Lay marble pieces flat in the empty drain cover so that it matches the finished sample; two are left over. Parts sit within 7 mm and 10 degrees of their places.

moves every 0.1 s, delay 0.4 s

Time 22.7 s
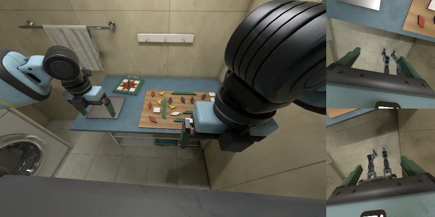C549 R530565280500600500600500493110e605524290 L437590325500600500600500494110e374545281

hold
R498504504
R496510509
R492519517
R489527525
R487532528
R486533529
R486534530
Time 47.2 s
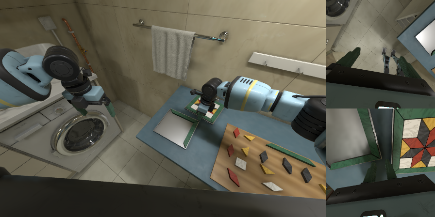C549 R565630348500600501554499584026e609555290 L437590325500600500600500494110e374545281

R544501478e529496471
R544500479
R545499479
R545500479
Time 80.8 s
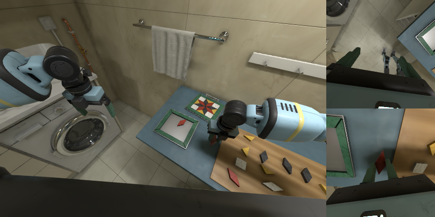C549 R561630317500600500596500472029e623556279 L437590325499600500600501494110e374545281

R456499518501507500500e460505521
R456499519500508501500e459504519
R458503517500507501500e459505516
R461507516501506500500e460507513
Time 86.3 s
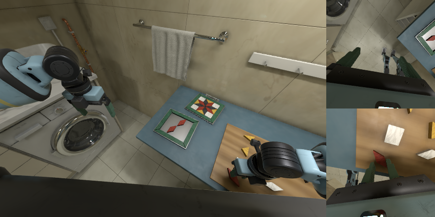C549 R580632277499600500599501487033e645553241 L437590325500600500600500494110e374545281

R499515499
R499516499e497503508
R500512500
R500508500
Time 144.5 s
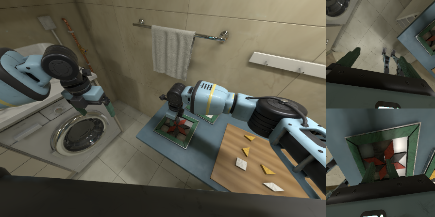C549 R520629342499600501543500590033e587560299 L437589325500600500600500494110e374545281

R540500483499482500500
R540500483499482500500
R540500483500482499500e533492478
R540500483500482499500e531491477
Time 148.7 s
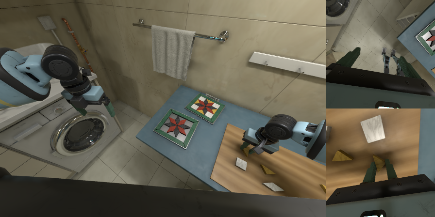C549 R606635306499600500420499560027e644551244 L437589324500600500600501494110e374545281

R461500511500518500500
R461500511500519500500
R461500510500518500500
R461499510500518501500
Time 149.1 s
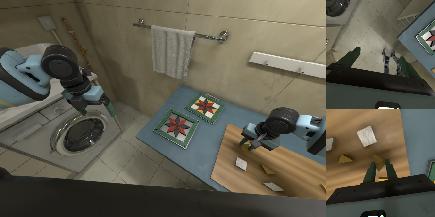C549 R595629309499600500432499573027e642551251 L437589324499600500600501494110e374545281

R461500511500519501500
R461501510500519500500e478504530
R461500510500518500500e476503529
R461499510500518500500e475505527
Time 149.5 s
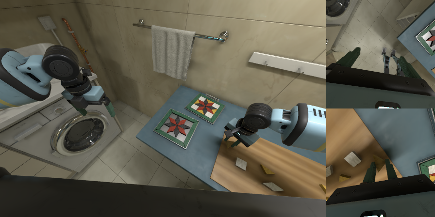C549 R578629313499600500454499589027e635553264 L437589325499600500600501494110e374545281

R461500510500518500500e474506525
R461501510501518500500e472507524
R462499511501519501500e471506523
R462500511500519501500e470506522
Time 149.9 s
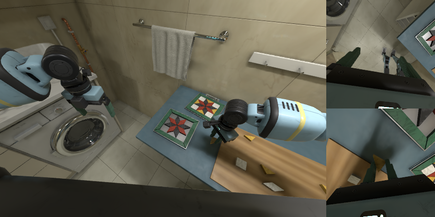C549 R563629317499600500478500598027e624555277 L437589325499600500600501494110e374545281

R461500511500518500500
R461499510500518500500
R461500510500518500500
R461501510500518501500
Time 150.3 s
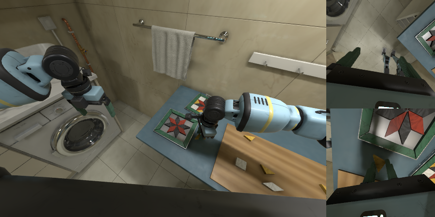C549 R544629322499600500510500599027e612558287 L437589324499600500600501494110e374545281

R464503509501517500500
R469506508501515500500e469504510
R477508506500511501500
R486507504500507501500
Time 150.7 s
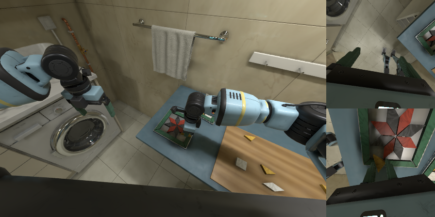C549 R526629327499600500537501593027e596561295 L437589324499600500600501494110e374545281

R494505502
hold
R500500500
hold
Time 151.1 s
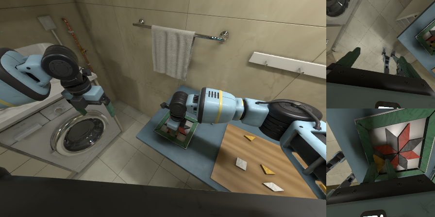C549 R517632329498600500552501585027e586564298 L437589325500600500600501494110e374545281

hold
R500504500
R499508501
R499509500
R500507500
R500506500
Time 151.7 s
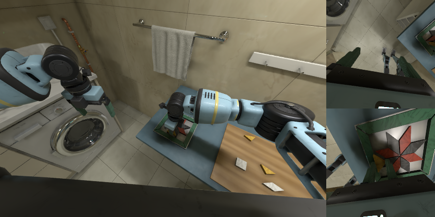C549 R516633330498600500553501585027e586564298 L437589325500600500600500494110e374545281

R500506500
R500505500
R500503500
R500502500
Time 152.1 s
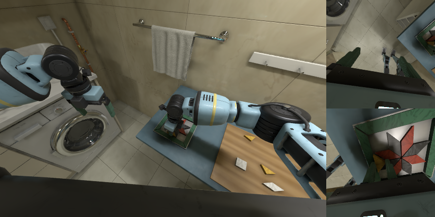C549 R515637330498600500553501585027e585566298 L437589324500600500600500494110e374545281

hold
hold
R500500500500500500510
R500500500500500500504
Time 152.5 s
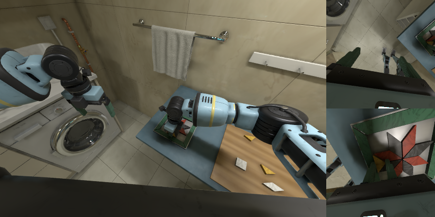C549 R515638330498600500553501585027e585567297 L437589324500600500600501494110e374545281

R500499500
R500493500
R502486500
R509480496
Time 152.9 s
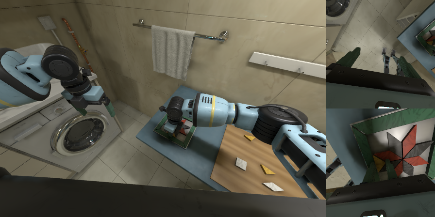C549 R515639330498600500553501585035e585567297 L437589325500600500600501494110e374545281

R518479492500501499500
R530486486500502500500e532489492
R540495481500503500500e541492486
R545499479499503500500
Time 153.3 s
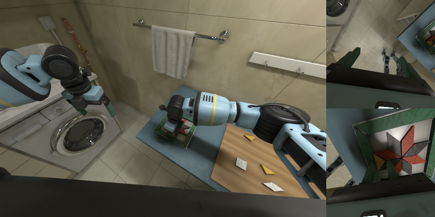C549 R516634330498600500553501585031e587564297 L437589324500600500600500494110e374545281

R545500480499503500500
R544500480500503500500
R545500479500503499500
R545500479499503499500e537493470
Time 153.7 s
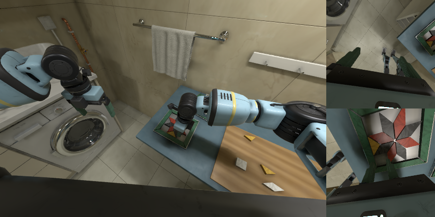C549 R530629323499600501556500583031e604561291 L437589324500600500600500494110e374545281

R544501479499503500500e535492468
R544500479500503500500e534492465
R544501479e532493462
R544499480500503500500
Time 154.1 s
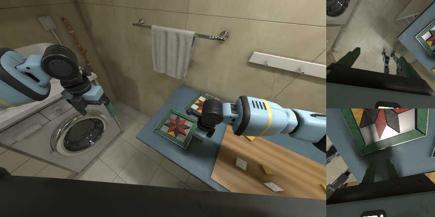C549 R550629314499600501560500580031e622559279 L437589324500600500600500494110e374545281

R545500479499503500500
R545501479499503499500
R544500479500503499500
R544499480500503500500
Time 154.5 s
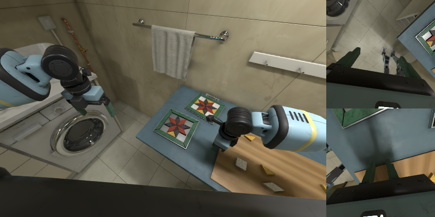C549 R572629304499600501563500577031e636556262 L437589325500600500600500494110e374545281

R544500479500503500500
R544500479500503500500
R544500480499503500500
R541501482
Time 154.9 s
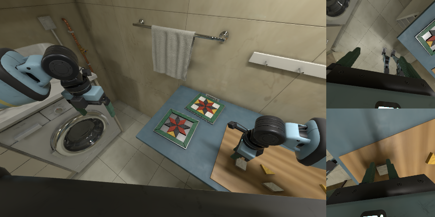C549 R592629294499600501567500574031e645552241 L437589325500600500600500494110e374545281

R536504483500502499500
R526506487500502499500
R517506492
R508504497500501500500
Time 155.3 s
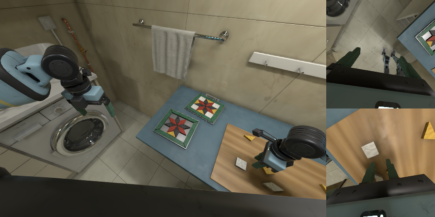C549 R609629287499600501570500572031e648547223 L437589325500600500600500494110e374545281

hold
hold
R500500500
hold
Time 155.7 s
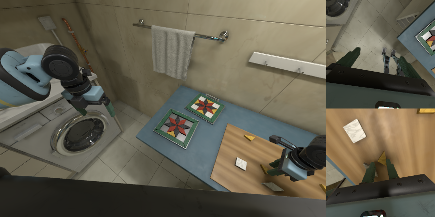C549 R619632282500600501571500570031e648546216 L437589325500600500600500494110e374545281

hold
R500507501500500500508
R500513501
R500514501
R500511500
R500507500
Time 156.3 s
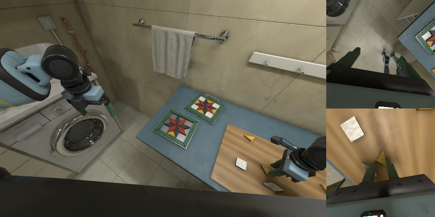C549 R620633282499600501571500570039e648546217 L437589325500600500600500494110e374545281

R500505500
hold
hold
hold
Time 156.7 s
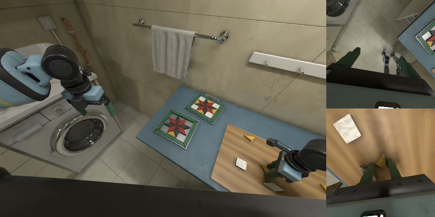C549 R620638282499600501571500570039e648547219 L437589325500600500600501494110e374545281

R500500500500500500484
hold
hold
hold
hold
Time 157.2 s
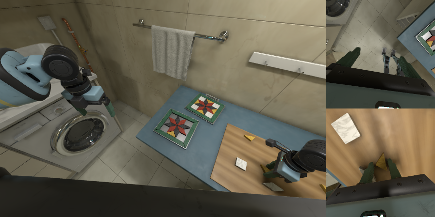C549 R620639282500600501571500570032e648547219 L437589325500600500600500494110e374545281

R500500500500500500495
R500496500
R500488500
R496481503
R490478509500499500500
R479482517499498500500
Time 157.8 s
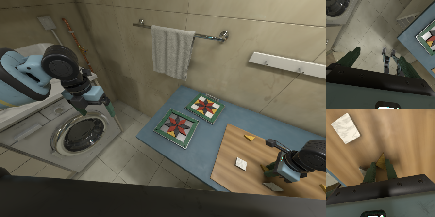C549 R620638282500600501571500570027e648547219 L437589325500600500600501494110e374545281

R469491526499497500500
R464498531500497500500e495509545
R463500532501497500500e491507549
R463500532501497500500e488509548
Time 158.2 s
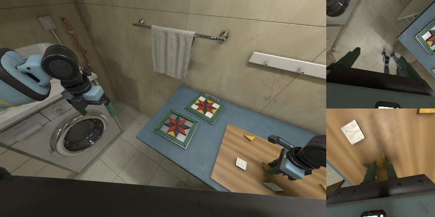C549 R616630285500600501571500571027e648547222 L437589325499600500600501494110e374545281

R462501531500497500500e486510546
R462500532500498500500e482507547
R462500532501498500500
R462500531501497500500
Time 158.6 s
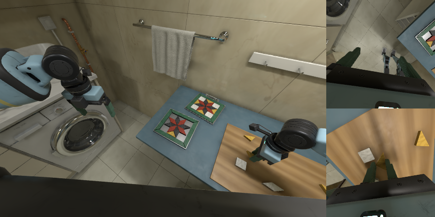C549 R598629300500600500567500574027e645551242 L437589325499600500600501494110e374545281

R462500531500497500500
R462500532500497500500
R463500532500497500500
R463500532501497500500
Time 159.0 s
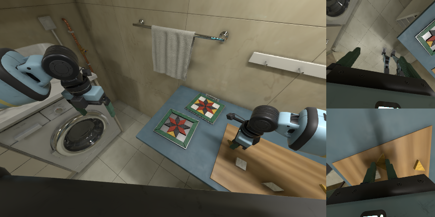C549 R584629312500600501564500576027e636554262 L437589325499600500600501494110e374545281

R462500531501497500500e466502532
R462500531501497500500e464501530
R462499532501497500500e461502528
R463500531500497500500e460503525
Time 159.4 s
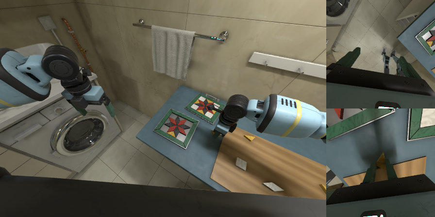C549 R567629326500600500561500579027e622558278 L437589325499600500600501494110e374545281

R463499532500497500500e457503523
R464502530501497500500e456504520
R466505528501497500500e457504515
R473508522
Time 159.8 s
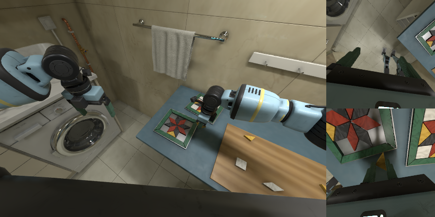C549 R548629342500600500557500582027e605558291 L437589325499600500600501494110e374545281

R482508515501499500500
R491507509
hold
hold
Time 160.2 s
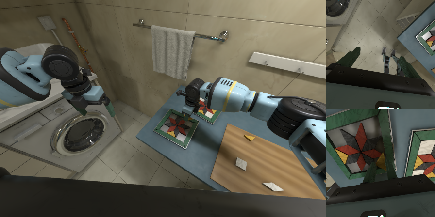C549 R534631353500600500554500584027e586561299 L437589325499600500600501494110e374545281

hold
hold
hold
R500504500500500501500
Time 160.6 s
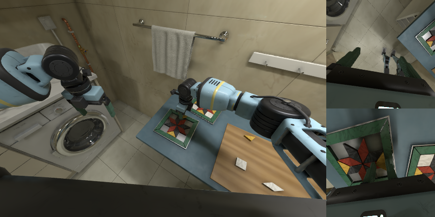C549 R531633356500600501553499585027e582562299 L437589325499600500600501494110e374545281

R501508499
R501509499
R500507500
R499506500
R499506500
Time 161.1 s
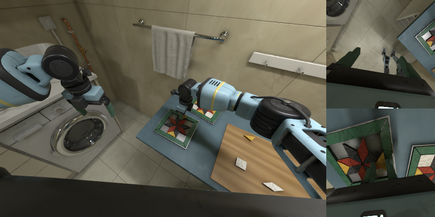C549 R532635356499600501553500585027e583563299 L437589325500600500600500494110e374545281

R500505501
R500503501
hold
hold
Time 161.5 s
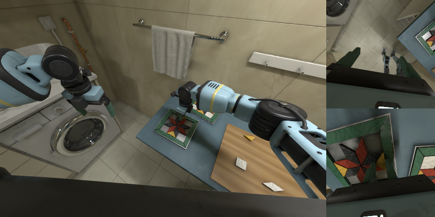C549 R531638356499600501553500585027e582564299 L437589325500600500600501494110e374545281

hold
R500500500499500500510
R500500500499500500504
R500497499
R500490499
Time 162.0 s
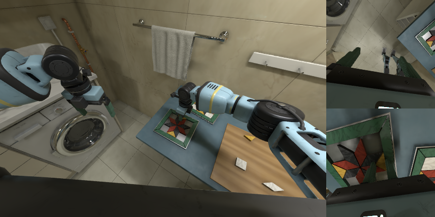C549 R531638356499600501553500585028e581565299 L437589325500600500600501494110e374545281

R504483497
R512478492500501500500
R525482485500502500500e535487493
R536490477500502500500e546490486
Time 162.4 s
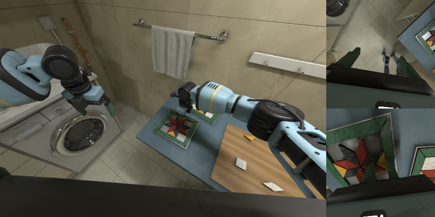C549 R531635355499600500553501585031e582564299 L437589325500600500600500494110e374545281

R542497472500502500500e549495481
R544500471500503500500e548496477
R544500471499503500500
R543500471499503500500
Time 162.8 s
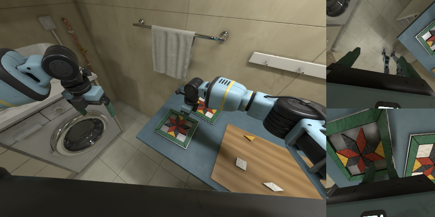C549 R541629349499600501555500584031e596559296 L437589325500600500600500494110e374545281

R543501471499503500500
R544501471499502500500
R544500471499502500500
R543500471500503500500e532492463
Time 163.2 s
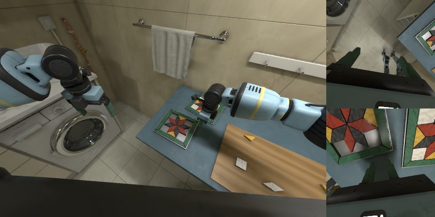C549 R560629336499600501559500581031e616558284 L437589324500600500600500494110e374545281

R543500471500503500500e529490462
R543500471499503500500
R543500471499503500500
R544500471
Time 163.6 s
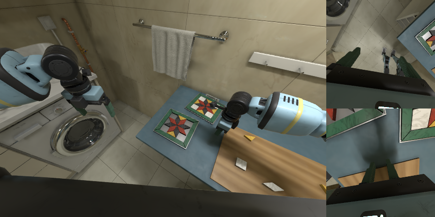C549 R582629322499600501562500578031e632556268 L437589325500600500600500494110e374545281

R544500471500502500500
R543500471500503500500
R543500471500503499500
R543500471500503499500
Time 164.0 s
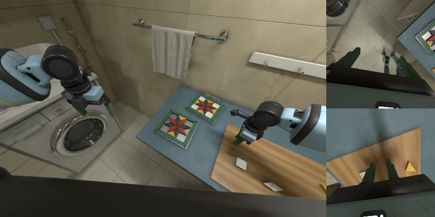C549 R601629309499600501565500576031e642552249 L437589325500600500600500494110e374545281

R543500471499503500500
R543500471499503500500
R544500471500503500500
R544500471500502500500
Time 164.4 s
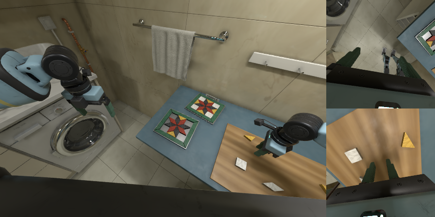C549 R618629298500600501568499573031e647549230 L437589325500600500600500494110e374545281

R543500471500502500500
R543500471500503500500e497494471
R543500471500503500500e496497473
R543500472500503500500e496497478
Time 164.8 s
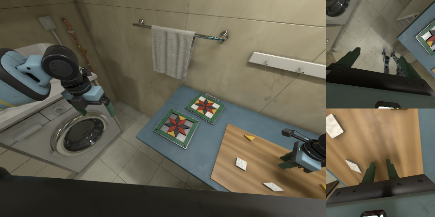C549 R637629285499600501571500571031e648544214 L437589325500600500600500494110e374545281

R541501473e496495482
R538502474499502499500e497497487
R531504479499502499500
R521506486
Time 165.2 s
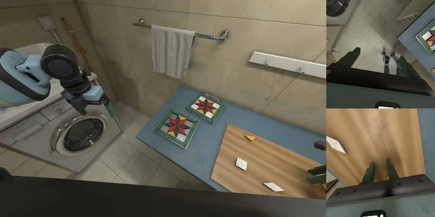C549 R659629271499600501574500567031e646542202 L437589324500600500600500494110e374545281

R511506492500501500500
hold
R501501500
hold
